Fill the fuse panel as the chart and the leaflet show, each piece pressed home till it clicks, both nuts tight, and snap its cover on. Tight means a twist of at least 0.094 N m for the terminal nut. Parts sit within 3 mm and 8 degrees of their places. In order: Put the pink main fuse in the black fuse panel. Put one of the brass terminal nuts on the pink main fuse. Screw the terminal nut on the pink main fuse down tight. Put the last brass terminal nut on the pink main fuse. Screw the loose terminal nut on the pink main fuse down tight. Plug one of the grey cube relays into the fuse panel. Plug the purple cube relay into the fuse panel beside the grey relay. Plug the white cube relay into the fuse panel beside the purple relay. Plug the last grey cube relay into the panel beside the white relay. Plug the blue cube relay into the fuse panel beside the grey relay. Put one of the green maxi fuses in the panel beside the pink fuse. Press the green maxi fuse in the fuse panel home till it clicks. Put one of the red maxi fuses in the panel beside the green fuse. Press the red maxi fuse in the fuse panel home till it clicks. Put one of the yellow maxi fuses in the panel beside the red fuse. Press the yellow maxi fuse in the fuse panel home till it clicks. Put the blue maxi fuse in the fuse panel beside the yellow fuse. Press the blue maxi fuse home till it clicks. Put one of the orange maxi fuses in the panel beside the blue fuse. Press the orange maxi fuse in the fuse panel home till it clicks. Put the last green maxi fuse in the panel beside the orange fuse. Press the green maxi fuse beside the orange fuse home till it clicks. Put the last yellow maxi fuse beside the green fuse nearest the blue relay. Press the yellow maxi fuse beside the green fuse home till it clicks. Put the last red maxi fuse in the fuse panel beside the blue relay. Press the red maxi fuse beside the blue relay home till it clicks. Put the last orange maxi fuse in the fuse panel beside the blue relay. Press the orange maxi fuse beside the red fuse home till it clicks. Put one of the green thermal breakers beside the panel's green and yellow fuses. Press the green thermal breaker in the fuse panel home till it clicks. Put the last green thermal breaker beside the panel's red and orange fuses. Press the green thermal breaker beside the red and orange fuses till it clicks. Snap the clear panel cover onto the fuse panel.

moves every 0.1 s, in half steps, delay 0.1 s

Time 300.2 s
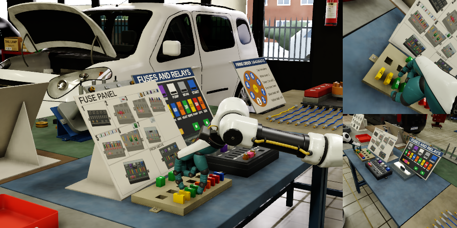C511 R516606533500600500416500554024t515519624i515574625m506543574r490540566l478539560e614572506

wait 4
R502496499
hold
hold
hold
R501502498t500505500i500495500
R500508500
R502508499t500505500i500495500
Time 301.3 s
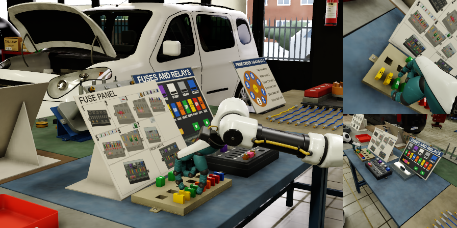C511 R515607533500600500416500554019t515523624i515571625m506543574r490540566l478539560e614572506

Rt500504500i500495500
R501496498t500504500i500495500
Rt500504500i500495500
Rt500504499i500496499
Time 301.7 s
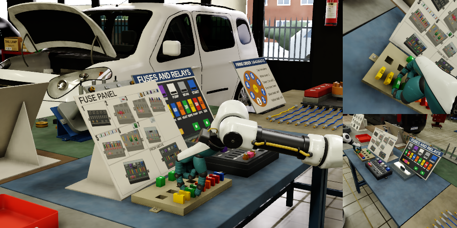C511 R515608533500600500416500554014t515526625i515567626m506543574r490540566l478539560e614572506

R501492498t500510497i501490497m500500498r500500498l501501498
R501472498t501516495i502484495m501500497r500500497
R502448499t501517495i502484495m501500497r500500497l501501497
R507424508t501517495i502483495m500500497r500500497
R516418525m500500497r500500497l500500498
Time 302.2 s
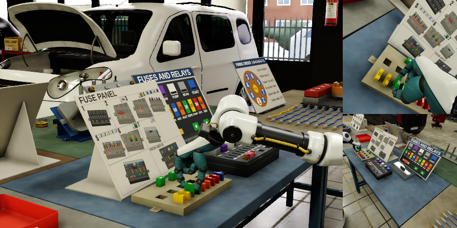C511 R515602533500600500416500554012t515527624i515566625m507543571r490541563l479540557e613571506

R530434558m500500497r500500497l500500498
R544462585m500500497r500500497l500500498
R551484604
R552494606m500500497r500501497l500501498
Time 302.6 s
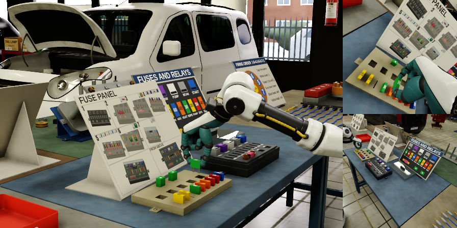C511 R520591543500600501416499554012t515528624i515566625m507543567r490540560l479540554e614572514

R551496604
R551496604
R551494602m500501498r499501499l500501498
R551494604
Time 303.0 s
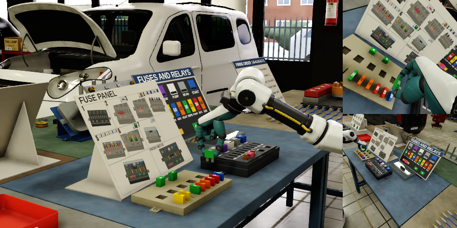C511 R532591568500600500416500554012t515528624i515566625m507543564r490541557l478541552e624575537

R552496606
R551498602m500501499r500501499
R550504598
R545510589
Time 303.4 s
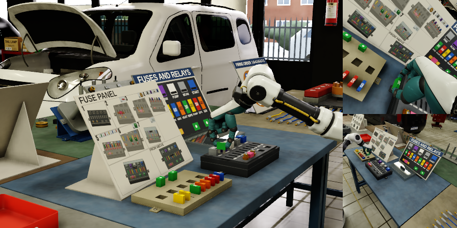C511 R542591590500600500416500554013t515528624i515566625m507545563r490542556l478542551e635572557

R533526561
R517538530
R506528507
hold
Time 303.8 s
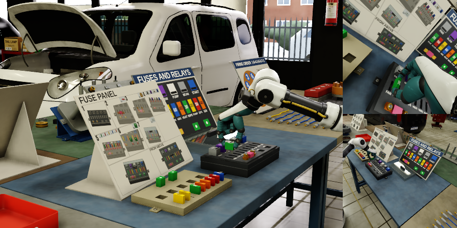C511 R547597601500600500416500554013t515528624i515566625m507545562r490543556l478542551e642570563

hold
hold
R501498498501500502500
R501500498
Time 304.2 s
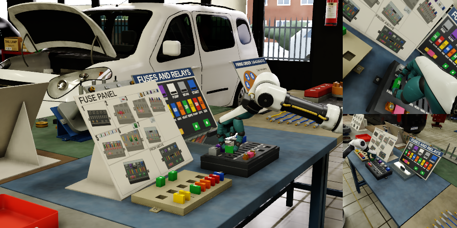C511 R547598601500600500416500554013t515528624i515566625m507545562r490543556l478542551e642570563

R501502498502500501500
R499506498
R501510496
R501512498
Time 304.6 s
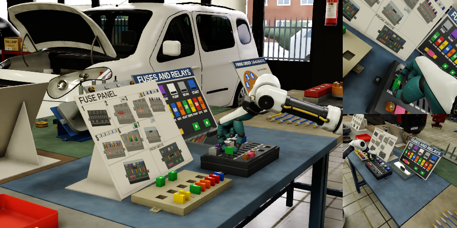C511 R547600601499600501416499554013t515528624i515566625m507545562r490543556l478542551e642571562

R501512498
R502512499
R501514498
R504516499
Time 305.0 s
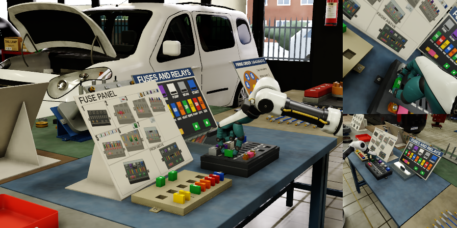C511 R547602601499600502416498554013t515528624i515566625m507545562r490543556l478542551e642572561

hold
hold
R501508498
hold
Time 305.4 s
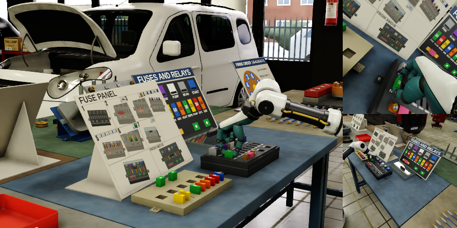C511 R547602601498600502416498554013t515528624i515566625m507545562r490543556l478542551e642572561

hold
R501504498500500500500t501508498i502491498
R501498498t500501500i500499500
R502496499t500498500i500502500
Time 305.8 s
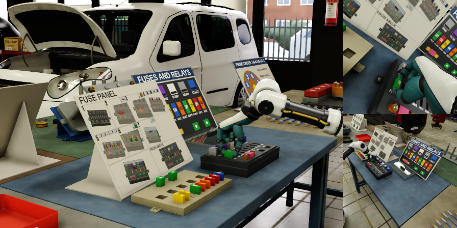C511 R547602601498600502416497554013t515527624i515566625m507545562r490543556l478542551e643572561

R501494498t500496500i500504500
R503484497t500494500i500506500m500499503r500499502l500499501
R503470497t500494500i500506500m500499506r500497503l501498505
R503466497t500497500i500503500m500500507r500498506l500499504
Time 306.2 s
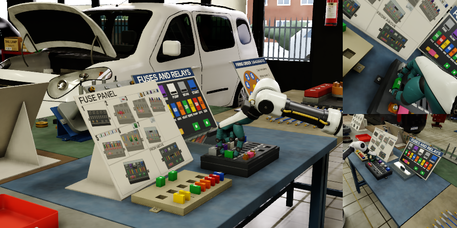C511 R547601601498600502416498554021t515522624i515572625m507544564r490542557l478541551e643571562

R505470494m500500506r500499504l501498504
R510478493493500490500m500500505l501499504
R516484489486500479500m500499504r500500502l501499504
R519488486483500476500r500500502
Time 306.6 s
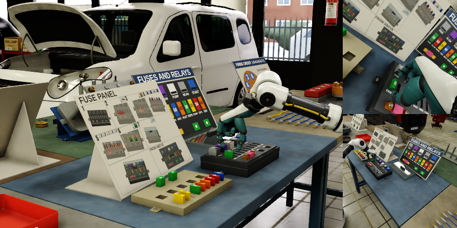C511 R549596600503600499416503554024t514520624i515574625m507544572r490540562l479539557e640569564

R521494486484500475500r500500502
R516504491491500484500r500500502
R507514494496500493500r500500502
R503520497
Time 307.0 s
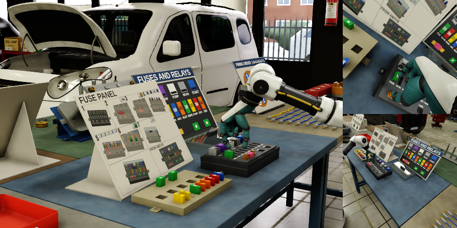C511 R552596598516598490417519553023t514520624i515574625m507543574r490540565l479539559e637567563

R503524497
R503532497
R503536497i500504501
R503532497i499506501
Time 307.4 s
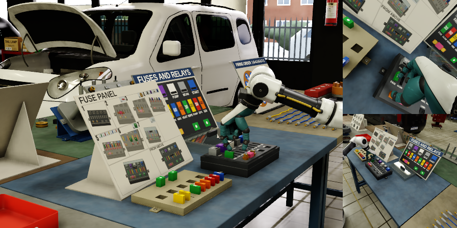C511 R552598598515598490417518553021t514520624i516569624m507543574r490540566l479539559e637568563

R507526496i499508502
R507502494i499510502
R507480496i499511503
R503478497i499510502
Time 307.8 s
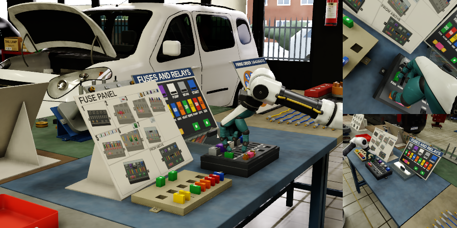C511 R552598598515598490417518553022t514520624i515570625m507543574r490540566l479539559e637568563

R501482498i500504500
Ri500497499
Ri500495499
hold
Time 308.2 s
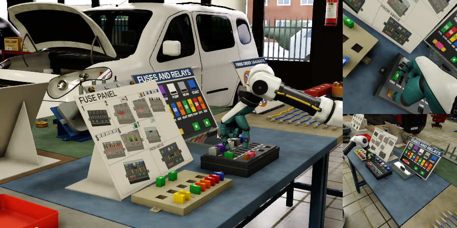C511 R552596598517598489417520553025t514520624i515577626m507543574r490540566l479539559e636567563

R496492485501500502500
R482486461503500503500
R468484432504498507500
R457488409508500512500
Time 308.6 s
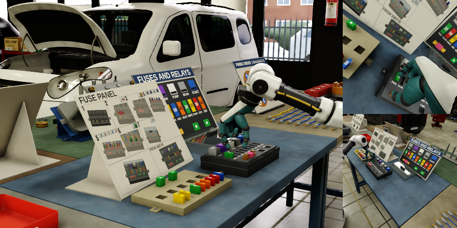C511 R550594593515598490417518553024t514520624i515575625m507543574r490540566l479539559e634569559

R451494396510500514500
R448496392511500516500
R448498394508500514500
R450502394508500512500
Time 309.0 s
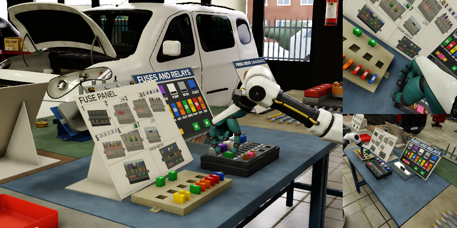C511 R539594573505600497416506554024t514520624i515575625m507543574r490540566l479539559e627576539

R455518405507500508500
R464538427
R478552454
R492552479
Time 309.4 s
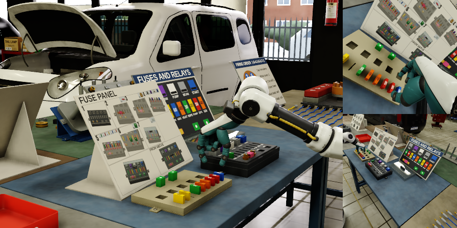C511 R530599556501600500416500554024t515520624i515575625m507543574r490540566l479539559e623578523

R500540494
R501518498
hold
hold
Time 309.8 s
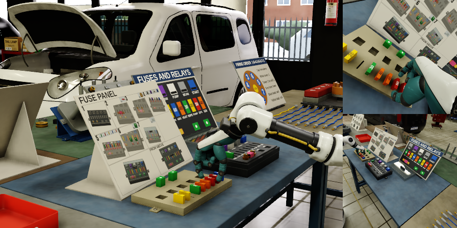C511 R529606555500600500416500554024t515520624i515575625m507543574r490540566l479539559e624579522

R504502499t500504500i500495500
R504508499
R502506499i500495500
Rt500503500i500495500
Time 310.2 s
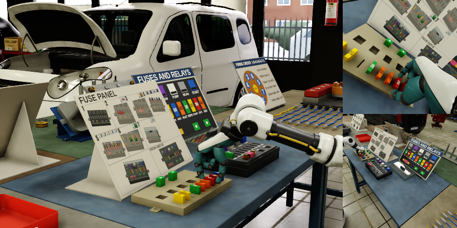C511 R529608555500600500416500554019t515523624i515571625m507543574r490540566l479539559e625580522

R501496498t500503500i500495500
Rt500503500i500495500
Rt500504500i500499500
R501494498t501503500i501494499
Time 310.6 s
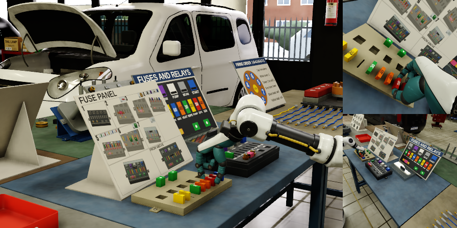C511 R529608555500600500416500554014t515526624i515567626m507543574r490540566l479539559e625580522

R501476498t501509498i502488497m500500498r500501498l500501498
R502452499t502515496i503482494m500500497r500500497l501500497
R506428505t501516495m500500497r500500497l501500497
R511418516t501517495i502482494m500500497r500500497l501500497
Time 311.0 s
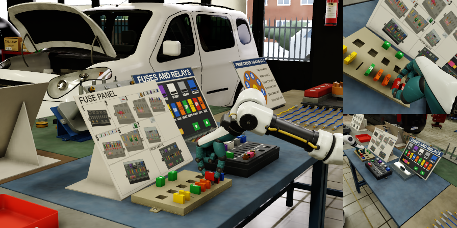C511 R530600555500600500416500554013t515526624i515565625m507543571r490540563l479539557e623578523

R521434544t501518495i502483495m500500497r500500497
R533458576m500500497r500500497l500500498
R540480595m500500497r500500497l500500498
R544488600
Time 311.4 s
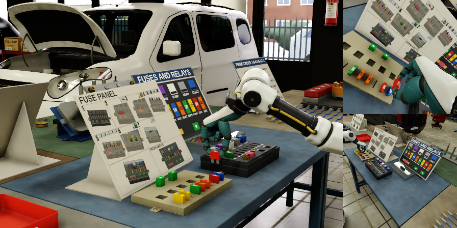C511 R535591569500600500416500554013t515526624i515565625m507543567r490540559l479539554e625576537

R543494598m500500497r500501498l500501498
R543496598
R543496596
R543498596501500502500m500501498r499501499l500501499
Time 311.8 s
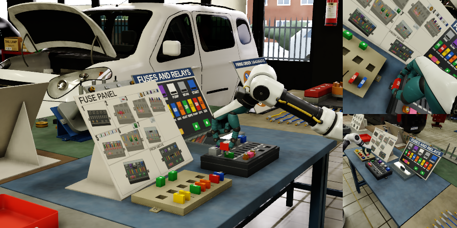C511 R543591589500600500416500554013t515526624i515565625m507543564r490541557l479540552e635573556

R541504590
R536512579
R524526553r500501499l500501499
R512536526
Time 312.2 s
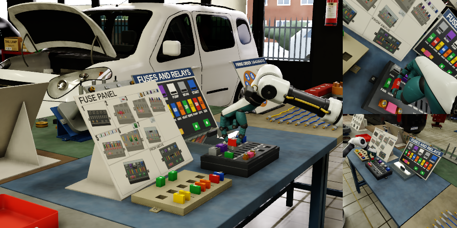C511 R550594606500600500416500554013t515526624i515565625m507545563r490542556l478541551e645567568

R504526505
R501508498
R501496498
hold
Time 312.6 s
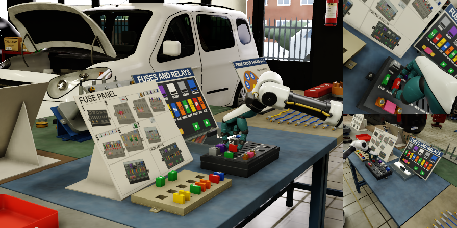C511 R551598606500600500416500554013t515526624i515565625m507545563r490542556l478542550e646568568

hold
R499498498
R498498499500502500500
R498502499
R499506498
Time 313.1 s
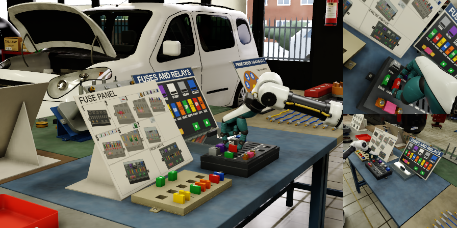C511 R550598607500600500416500554013t515526624i515565625m507545563r490542556l478542550e645568567

R501510498
R501512498
R501512498
R501514498
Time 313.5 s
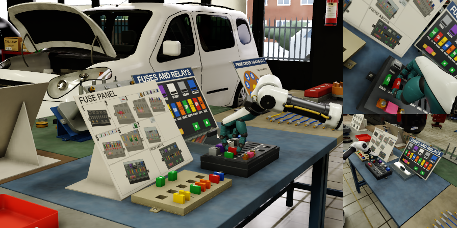C511 R550601607500600500416500554013t515526624i515565625m507545563r490542556l478542550e645569566

R501514498
R502516499499500498500
hold
hold
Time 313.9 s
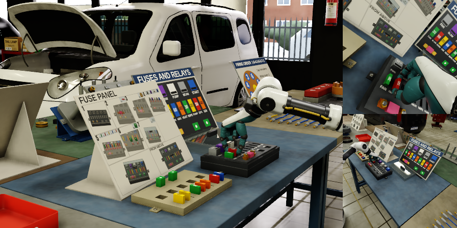C511 R550602607500600501416500554013t515526624i515565625m507545563r490542556l478542550e645569566

hold
R501504498500500500500t501509498i501491498
R501498498t500501500i500499500
R501496498t500498500i500502500
R501494498t500496500i500504500
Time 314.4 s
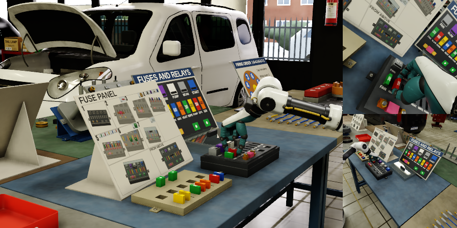C511 R550602607500600500416500554016t514525624i515566626m507545563r490542556l478542550e645569566

R501484498t500494500i500508500m500499503r500499502l500499501
R501472498t500494500m500499506r500497503l501498505
R503466497t500498500m499500506r500499506l500499504
R507470494i500501500m499500506r500499504l501498504
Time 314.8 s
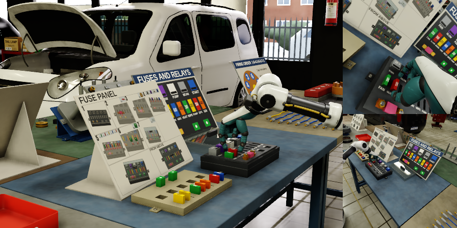C511 R550598607500600500416500554025t514519624i515574626m507544568r490540560l478540554e645568567

R512478490495500491500m500500505r500500503l501499504
R517486487488498481500m500499503r500500502l501499504
R521490486484498475500m500500502r500500502
R523494485485498477500m500500502r500500502
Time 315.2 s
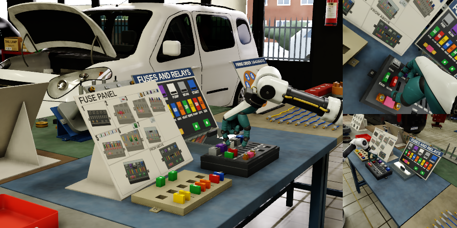C511 R553595605510599494416512553024t514520624i515574626m506543573r490540563l479539559e642565568

R516502489490500486500r500500502l500500501
R508514493r500500502
R503520497499500498500
R503524497
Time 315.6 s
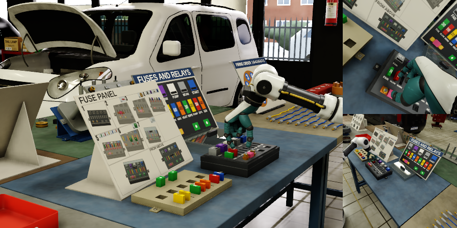C511 R555596603516598490417519553023t514520624i515573625m506543574r490540566l479539560e641565568

R503532497t501500500
R504536499
R506532498i500506501
R507526496i500507501
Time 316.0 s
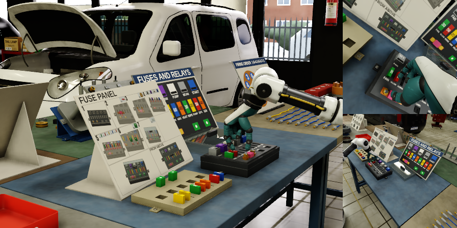C511 R555598604514599491417517553021t515520624i516568624m506543574r490540566l479539560e641566567

R509502495i499509502
R507480494i499510502
R503476497
Ri500502500
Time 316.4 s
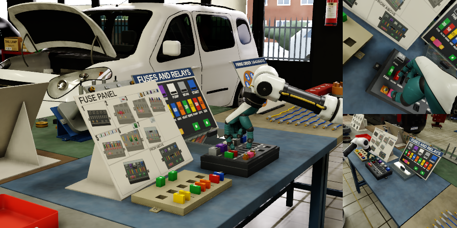C511 R556596604516598490417519552026t515520624i515578626m506543574r490540566l479539560e641565568

Ri500497500
R503494495i500496499
hold
R496492485i500498500
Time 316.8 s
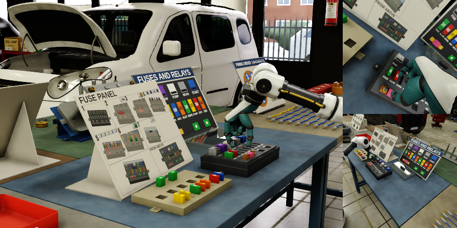C511 R556596603517598490417520552024t515520624i515574625m506543574r490540566l479539560e640565568

R481486464501500502500
R464484435501500504500
R454490413504500505500
R448494401506500507500
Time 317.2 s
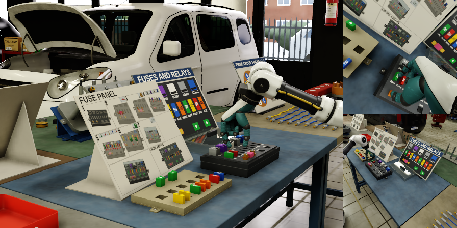C511 R549594592514598490417517553024t515520624i515574625m506543574r490540566l479539560e634569560

R445496399507500508500
R445496397505500509500
R445498399505500509500
R445498397505500509500
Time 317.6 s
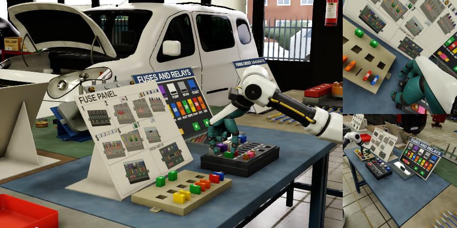C511 R537594572508599494416510553024t515520624i515574625m506543574r490540566l479539560e624574541

R445498399506500507500
R445496397507500508500
R447496399507500508500
R447496399505500509500
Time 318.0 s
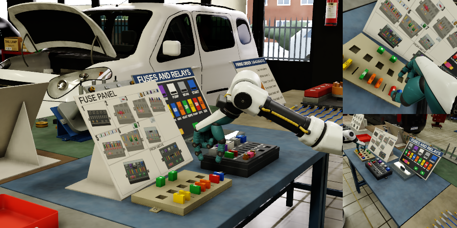C511 R526594552503600498416504554024t515520624i515574625m506543574r490540566l479539560e617574521

R445496399
R445500399503500503500
R445502399
R453518410501500502500
